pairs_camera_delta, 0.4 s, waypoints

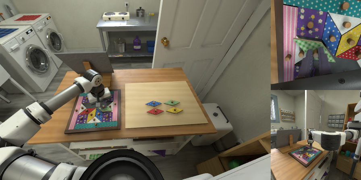R -190 98 669, 0 67 74, -89 34 -31, 11. Base. Camera 1435, 0 -68 -74

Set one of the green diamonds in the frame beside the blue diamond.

position x=+0 y=+8 z=+9 rotation rx=+0.1 ry=-0.1 rz=+0.0 grip=-11 | base forward=+0 left=+0 turn_left=+0.0
